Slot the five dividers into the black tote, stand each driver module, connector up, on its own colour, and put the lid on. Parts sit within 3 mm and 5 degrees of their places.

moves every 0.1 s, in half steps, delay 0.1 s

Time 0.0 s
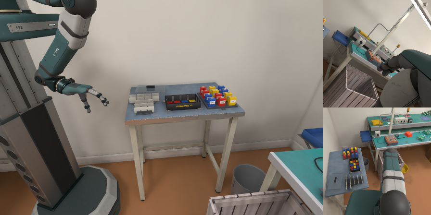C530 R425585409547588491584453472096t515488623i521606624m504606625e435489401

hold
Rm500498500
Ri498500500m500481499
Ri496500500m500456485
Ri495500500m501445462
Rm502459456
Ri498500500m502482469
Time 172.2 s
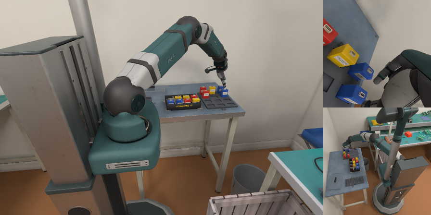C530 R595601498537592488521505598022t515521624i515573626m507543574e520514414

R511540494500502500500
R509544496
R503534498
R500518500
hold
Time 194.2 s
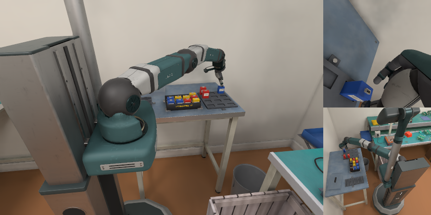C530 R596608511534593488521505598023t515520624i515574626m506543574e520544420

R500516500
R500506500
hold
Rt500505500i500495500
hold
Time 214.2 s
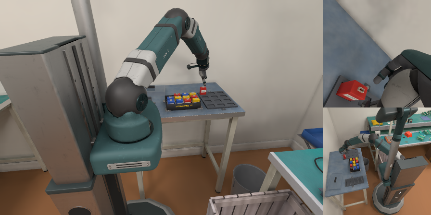C530 R566601508523597489521506598023t515520624i515574625m506543574e510508418

hold
hold
R498522501
R494540505
R495542504
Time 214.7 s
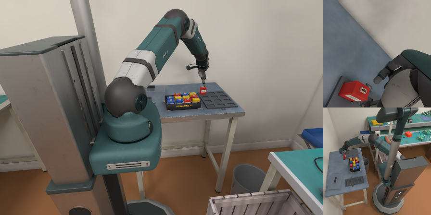C530 R565605509523597490521505598023t515520624i515574625m506543574e510510419

R498532501
R499518498
hold
hold
Rt500504500i500496500
hold
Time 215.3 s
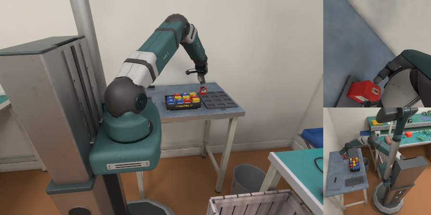C530 R565610509523597490521505598023t515520624i515574625m506543574e510512420

R500500500500500500500t500504500i500496500
Rt500503500i500496500
Rt500503500i500496500
Rt500503500i500496500
Rt500503500i500495500
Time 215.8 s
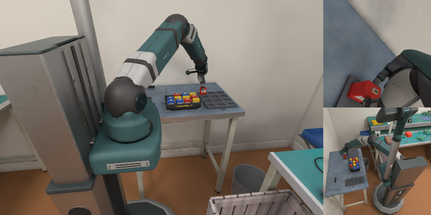C530 R565610509523597490521505598014t515526624i516567625m506543574e510513420

Rt500499500i499500500
Rt500503499i500496499
Rt500506499i500494498m500500497
R500496500
R500486500t500506499i501494499m500500497
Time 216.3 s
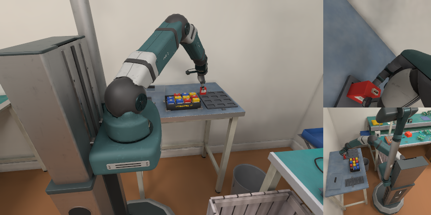C530 R565610509523597490521505598013t515527624i515566625m506544572e510512420

R500470500t500506499m500500497
R499444498i501494499m500500497
R496426495t500507499m500500497
R479432478500498500500
R457452460i501493498m500500497
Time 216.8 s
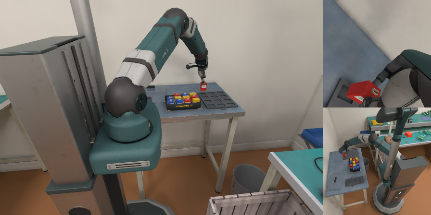C530 R564597508524597490521505598012t515528624i515566625m507544568e507503415

R440476443500496500500
R430492433500496500500
R427500430500496500500
R431500434498496501500
R456500458
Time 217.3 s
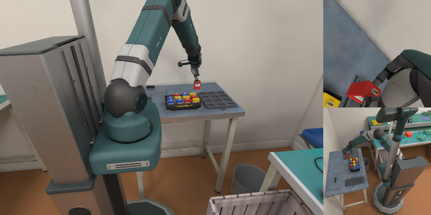C530 R546593490524597492516504599012t515527624i515565625m507544565e498486404

R485500486498498501500
hold
hold
R499500498
hold
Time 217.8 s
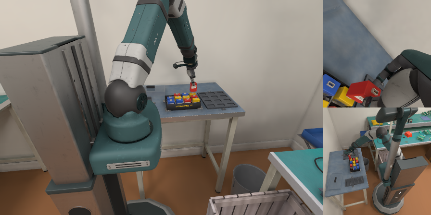C530 R544593488524597491516505599012t515527624i515565625m507544565e497485403

B496500500
B485500500
B469500500
B456500499
B448500499
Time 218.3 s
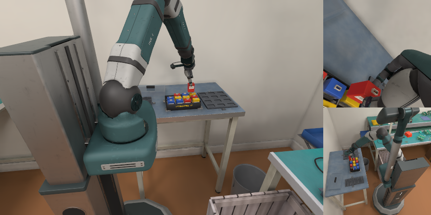C530 R535593488524597491516505599012t515527624i515565625m507544565e485485402

B445500499
B448500499
R500498500 B456500499
B470500500
B486500500
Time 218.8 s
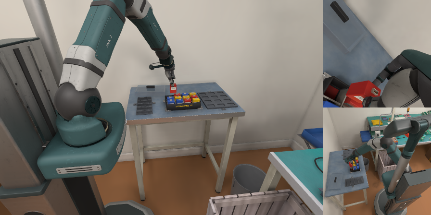C530 R508593486524597491516505599012t515527624i515565625m507544565e461485400

hold
hold
hold
hold
R499518498498500501500
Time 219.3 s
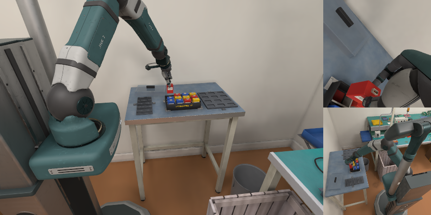C530 R507593486524597491516505599012t515527624i515565625m507544565e460485400

R496540498497500502500
R494552499497500502500
R497552500
R500546500
R500540503
